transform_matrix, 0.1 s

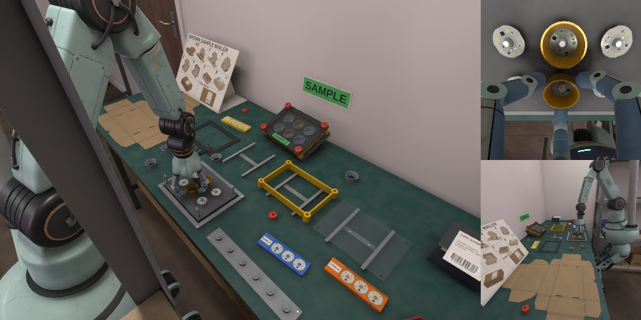R 298 99 43, 1 0 -100, -50 -87 0, 43, tips 0 -29 147, 25 14 147, -26 15 146. Base. Camera 26 -494 694, 48 59 -65, 75 -66 -4
matrix: 0.865 -0.502 0.005 0.298 -0.502 -0.865 0.000 0.099 0.005 -0.002 -1.000 0.043; gripper: 0.043; thumb: 0.000 -0.029 0.147; index: 0.025 0.014 0.147; middle: -0.026 0.015 0.146
base: 0.000 0.000 0.000

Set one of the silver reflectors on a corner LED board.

gripper: 0.049; thumb: 0.000 -0.033 0.147; index: 0.029 0.016 0.146; middle: -0.029 0.017 0.146
